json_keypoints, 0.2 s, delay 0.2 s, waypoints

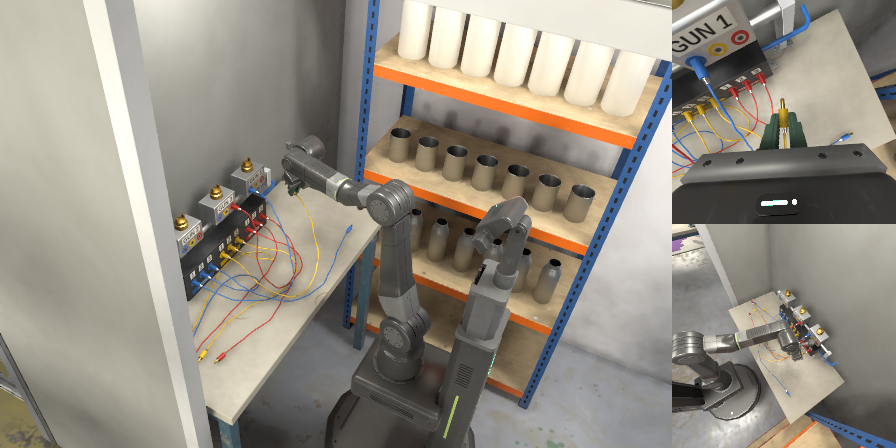R 581 -207 1015, 34 -14 -93, -37 -93 0, 12. Base. Camera -249 1150 2256, 33 -68 -66, -88 -47 4
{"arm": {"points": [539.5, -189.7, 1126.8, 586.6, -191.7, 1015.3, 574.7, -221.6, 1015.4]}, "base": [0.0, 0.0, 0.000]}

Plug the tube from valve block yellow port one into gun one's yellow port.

{"arm": {"points": [582.1, -173.6, 1145.7, 628.1, -166.7, 1034.6, 626.4, -187.1, 1034.5]}, "base": [-0.2, 0.0, 0.000]}
